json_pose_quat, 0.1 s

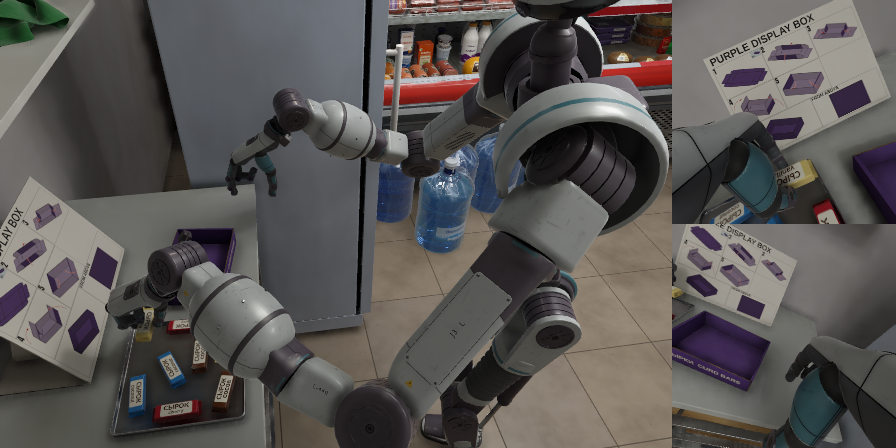R 670 -174 140, -2 10 -99, 100 8 -1, 56, tips 22 6 153, 21 110 155, 9 54 93. L 795 257 87, 7 -16 -98, -96 -29 -2, 13, tips 21 -34 153, 24 -80 155, 9 -55 83. Base. Camera 276 881 948, 12 -75 -65, -99 -15 -1
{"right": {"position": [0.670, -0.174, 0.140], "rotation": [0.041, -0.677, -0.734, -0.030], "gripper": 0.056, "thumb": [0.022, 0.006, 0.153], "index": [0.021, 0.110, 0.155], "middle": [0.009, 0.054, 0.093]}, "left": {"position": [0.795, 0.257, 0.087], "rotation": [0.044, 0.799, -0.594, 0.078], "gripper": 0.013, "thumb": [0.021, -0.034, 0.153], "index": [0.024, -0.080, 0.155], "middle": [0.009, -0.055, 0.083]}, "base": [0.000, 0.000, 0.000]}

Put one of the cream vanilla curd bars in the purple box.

{"right": {"position": [0.670, -0.175, 0.140], "index": [0.021, 0.111, 0.155], "middle": [0.008, 0.054, 0.093]}, "left": {"position": [0.797, 0.205, 0.105], "rotation": [0.030, 0.790, -0.606, 0.088], "gripper": 0.000, "thumb": [0.022, -0.039, 0.152], "index": [0.024, -0.076, 0.154]}}
